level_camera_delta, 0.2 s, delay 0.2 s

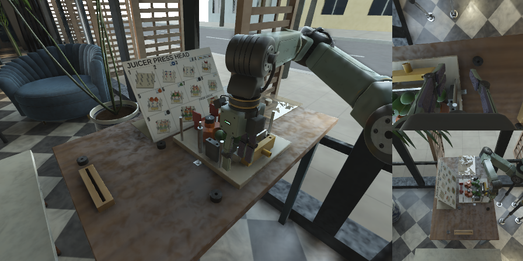R 97 322 366, 0 100 1, -81 1 -58, 53. Base. Camera 422, -1 54 84, 100 1 0

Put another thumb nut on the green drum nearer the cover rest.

R456536464500452500500
